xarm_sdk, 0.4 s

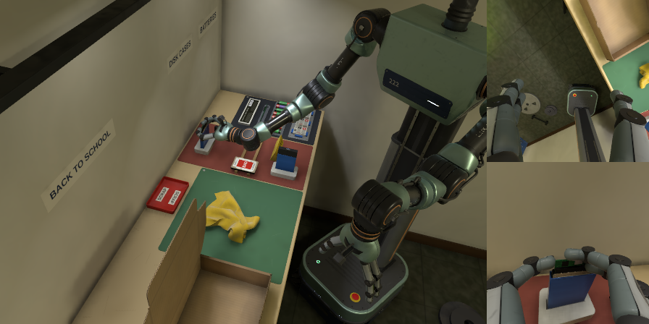R 489 -627 123, 34 -93 -15, -91 -36 22, 26, tips 0 -25 129, 12 4 128, -12 32 131. L 657 237 318, 0 0 -100, 0 -100 0, 126, tips 0 75 145, 12 -74 147, -12 -74 147. Base. Camera 1181 444 1090, -49 -56 -67, -78 62 6
right.set_servo_cartesian([488.8, -626.6, 123.2, 124.5, -74.5, -13.7])
right.set_gripper_position(173)
right.move_thumb(0.0, -25.1, 129.4)
right.move_index(11.5, 3.6, 128.1)
right.move_middle(-11.5, 31.5, 131.0)
left.set_servo_cartesian([656.8, 236.8, 318.3, -179.9, 0.1, 0.0])
left.set_gripper_position(850)
left.move_thumb(0.0, 75.1, 145.4)
left.move_index(11.5, -74.1, 146.5)
left.move_middle(-11.5, -74.1, 146.5)
base.move(0.0, 0.0, 0.0)

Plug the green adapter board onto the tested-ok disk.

right.set_servo_cartesian([488.6, -626.5, 123.1, 124.3, -74.6, -13.4])
right.set_gripper_position(380)
right.move_thumb(0.0, -36.9, 133.9)
right.move_index(11.5, 32.0, 134.4)
right.move_middle(-11.5, 43.2, 145.4)
left.set_servo_cartesian([656.6, 237.1, 318.4, -180.0, 0.1, 0.0])
